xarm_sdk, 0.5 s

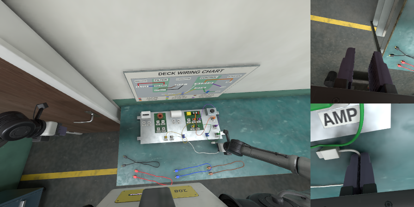R 165 -479 13, 0 0 -100, 0 -100 0, 1. L 300 450 337, 0 0 -100, 0 -100 0, 24. Base. Head -4 69. Camera 216 -4 851, 36 -2 -93, -6 -100 0
right.set_servo_cartesian([164.7, -479.1, 12.8, -180.0, 0.0, 0.2])
right.set_gripper_position(13)
left.set_servo_cartesian([300.1, 450.0, 337.2, 180.0, -0.2, 0.1])
left.set_gripper_position(217)
base.move(0.0, 0.0, 0.0)
head.move(-3.6, 68.8)

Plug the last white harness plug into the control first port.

right.set_servo_cartesian([136.6, -493.1, 16.8, -180.0, 0.0, 22.5])
right.set_gripper_position(0)
left.set_servo_cartesian([300.3, 449.9, 337.4, 180.0, -0.2, 0.1])
base.move(0.0, -0.1, 0.0)
